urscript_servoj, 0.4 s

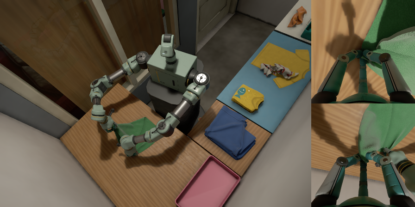R joints 80 38 -65 93 137 -140 41, 533 -229 993, 0 0 -100, 42 91 0, 6, tips 0 -9 148, 11 7 147, -9 6 148. L joints 80 -7 -105 46 -116 79 -104, 605 -72 797, 13 -4 -99, -74 -67 -7, 3, tips 0 8 146, 6 -5 147, -11 -7 145. Torso joints 360. Base. Camera 674 439 2204, -32 -35 -88, -50 85 -16
servoj([1.4036, 0.6564, -1.1406, 1.6196, 2.3884, -2.4449, 0.7133]) # right
rq_move(244) # right
set_thumb([0.000, -0.009, 0.148]) # right
set_index([0.011, 0.007, 0.147]) # right
set_middle([-0.009, 0.006, 0.148]) # right
servoj([1.3917, -0.1308, -1.8253, 0.8063, -2.0227, 1.3802, -1.8088]) # left
rq_move(249) # left
set_thumb([0.000, 0.008, 0.146]) # left
set_index([0.006, -0.005, 0.147]) # left
set_middle([-0.011, -0.007, 0.145]) # left
set_torso([0.360])
set_base([0.000, 0.000, 0.0000])

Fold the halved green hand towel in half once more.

servoj([1.4126, 0.6566, -1.1466, 1.6228, 2.3966, -2.4450, 0.7189]) # right
rq_move(194) # right
set_thumb([0.000, 0.021, 0.127]) # right
set_index([-0.022, -0.013, 0.119]) # right
set_middle([0.024, -0.014, 0.117]) # right
servoj([1.4220, -0.1029, -1.8301, 0.8750, -2.0267, 1.4016, -1.7794]) # left
rq_move(199) # left
set_thumb([0.000, -0.018, 0.128]) # left
set_index([-0.026, 0.016, 0.116]) # left
set_middle([0.020, 0.012, 0.120]) # left
set_base([0.000, 0.000, -0.0003])
